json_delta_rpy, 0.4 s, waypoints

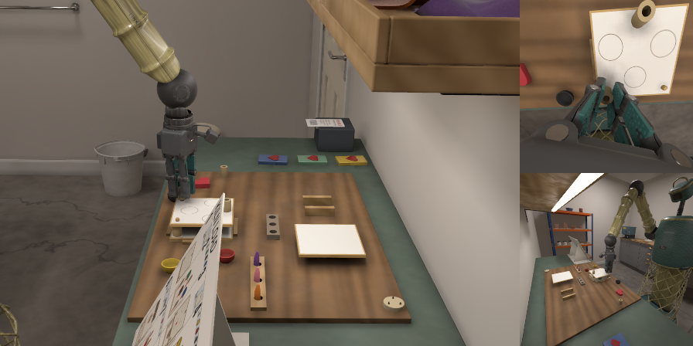R 745 -111 89, 1 0 -100, -36 -93 0, 15. Base. Camera 867 -1416 660, 4 92 -38, 100 -4 2

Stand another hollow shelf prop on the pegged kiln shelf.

{"arm": {"position": {"x": -0.2, "y": 0.0, "z": -7.1}, "grip": 0.24}}
